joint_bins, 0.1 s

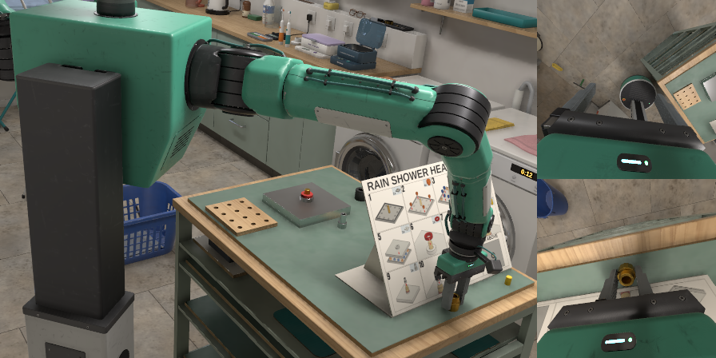R joints 75 105 -123 93 -87 42 116, 217 -726 31, 0 0 -100, -76 66 0, 31. L joints 104 50 -92 95 -80 97 -134, 610 293 406, 0 0 -100, 0 -100 0, 110. Torso joints 852. Base. Camera -1070 -595 837, 89 22 -41, 27 -96 7

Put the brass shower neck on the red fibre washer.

127 132 135 132 126 134 128 54 128 128 128 128 128 128 128 255 128 128 128 128
